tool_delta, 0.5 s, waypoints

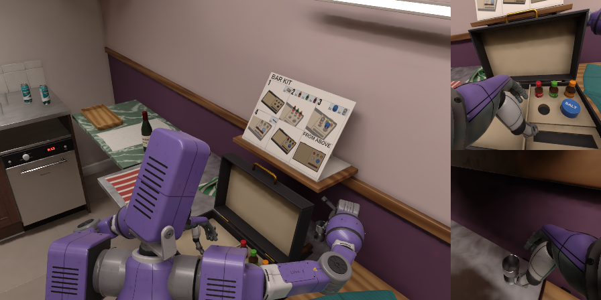R 412 975 1178, -33 90 30, 68 0 73, 60, tips 15 10 124, 21 84 126, 4 85 125, -13 84 122. L -61 932 1010, 36 91 -20, -51 1 -86, 60, tips 15 -9 125, 22 -84 126, 3 -84 125, -13 -85 122. Base. Camera 1077, 0 48 88, 100 0 0

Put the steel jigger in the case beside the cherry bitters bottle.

R515499539500500500501t500500500i500500500r500500500 L500500500500500500501t500501500i500500500m500500500r500500500 B500500500
